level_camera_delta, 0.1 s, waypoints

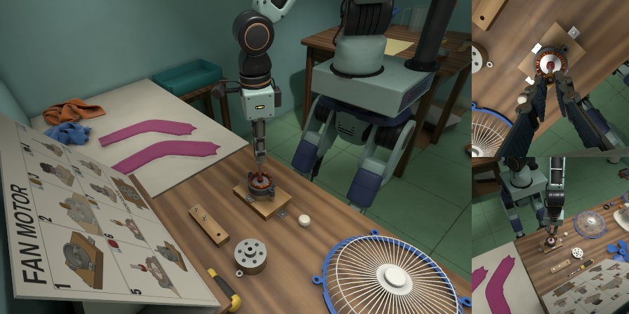R 19 414 524, 0 100 -1, -9 1 100, 15. Base. Camera 1338, -6 63 78, 100 10 0

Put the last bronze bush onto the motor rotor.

R500533501499500501493 B500500500
